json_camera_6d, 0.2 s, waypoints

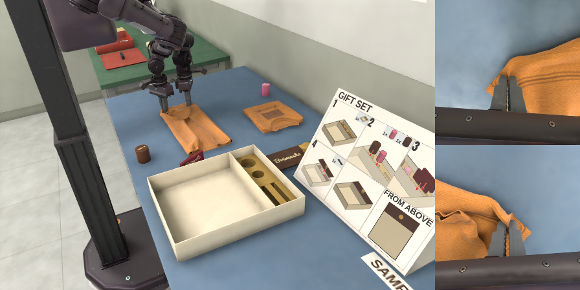R -234 -159 1572, 10 84 54, -76 -28 58, 4. L -130 -192 1607, 9 84 53, -6 54 -84, 2. Base. Camera 706, -9 -84 -54
{"right": {"position": [-0.234, -0.159, 1.572], "rotation": [-0.639, 0.465, -0.613, -0.764, -0.285, 0.580], "gripper": 0.004}, "left": {"position": [-0.130, -0.192, 1.607], "rotation": [0.994, -0.049, -0.097, -0.056, 0.536, -0.843], "gripper": 0.002}, "base": [0.000, 0.000, 0.000]}

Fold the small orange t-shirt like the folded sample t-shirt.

{"right": {"position": [-0.234, -0.157, 1.573], "rotation": [-0.633, 0.470, -0.615, -0.768, -0.282, 0.575], "gripper": 0.003}, "left": {"position": [-0.130, -0.191, 1.609], "rotation": [0.995, -0.051, -0.085, -0.044, 0.543, -0.839], "gripper": 0.000}, "base": [0.000, 0.000, 0.000]}
